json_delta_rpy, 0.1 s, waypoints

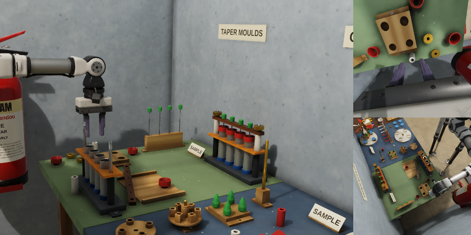R 801 126 882, 0 0 -100, -85 52 0, 38. Base. Camera -181 -710 1237, 86 46 -23, 48 -88 3

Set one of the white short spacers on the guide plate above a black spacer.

{"arm": {"position": {"x": 0.0, "y": 0.0, "z": -17.5}, "rotation": {"roll": -0.1, "pitch": 0.0, "yaw": 0.1}}, "base": {"forward": -0.6, "left": -0.1, "turn_left": 0.0}}
